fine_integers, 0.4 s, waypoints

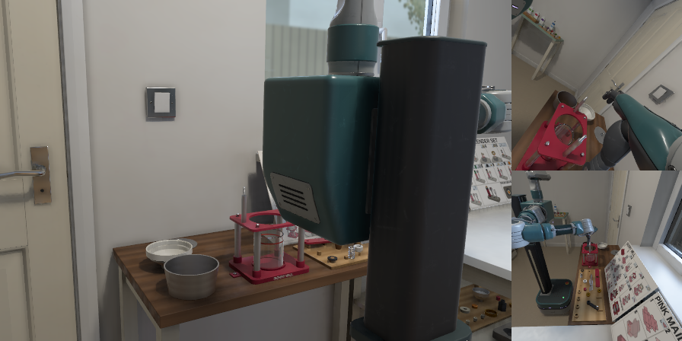R 441 -181 254, 8 36 -93, 16 91 37, 96, tips 15 -33 110, 21 127 109, 4 126 112, -13 127 108, -29 119 91. Base. Camera -461 449 445, 86 -49 -18, -49 -87 2
44120,-18093,25414,2669,30271,5796,9600,1518,-3260,11034,2097,12694,10932,403,12622,11223,-1270,12669,10835,-2895,11891,9055,0,0,0

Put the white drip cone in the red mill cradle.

46546,-12268,27070,3640,30402,4703,9600,1518,-2860,11334,2098,11918,11560,403,12022,11623,-1265,12029,11330,-2795,11691,9255,7,-8,0
